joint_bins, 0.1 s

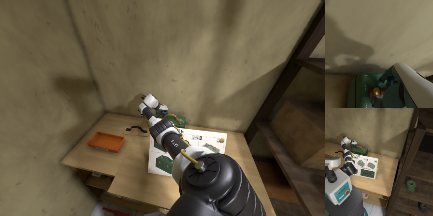R joints 49 32 27 -16 -71 80, 476 -663 946, 0 0 -100, -16 -99 0, 14, tips 15 27 124, 15 68 125, 6 43 74, -10 40 65, -22 39 58. Torso joints 451. Base. Head -54 37. Camera 43 -77 1568, 46 -65 -60, -81 -58 0

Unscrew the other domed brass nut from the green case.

128 128 128 128 128 128 25 128 132 128 128 123 128 128 128 128 128 128 128 128 128 128 128 128 128 128 128 128
